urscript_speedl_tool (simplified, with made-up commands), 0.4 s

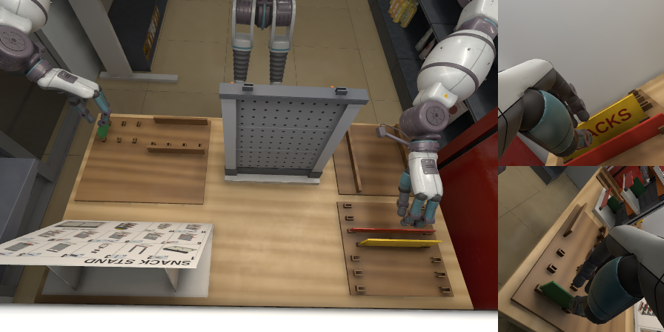R -446 692 519, 2 96 -26, 100 -3 -1, 15, tips 22 40 153, 30 76 155, 6 76 155. L 444 669 213, 0 87 -49, 2 49 87, 13, tips 22 -41 154, 30 -75 155, 6 -74 155. Base. Camera 1639, 4 89 46, 100 -4 0

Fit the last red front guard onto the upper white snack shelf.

right: speedl(in_tool([0.000, 0.000, 0.000, 0.00, 0.00, 0.00]), a=5)
right: rq_move(222)
right: set_thumb([0.000, 0.000, 0.000])
right: set_index([0.000, 0.000, 0.000])
right: set_middle([0.000, 0.000, 0.000])
left: speedl(in_tool([-0.002, 0.017, 0.090, 0.00, 0.01, 0.00]), a=5)
left: rq_move(227)
left: set_thumb([0.000, 0.000, 0.000])
left: set_index([0.000, 0.000, 0.000])
left: set_middle([0.000, 0.000, 0.000])
set_base([0.000, 0.000, 0.000])
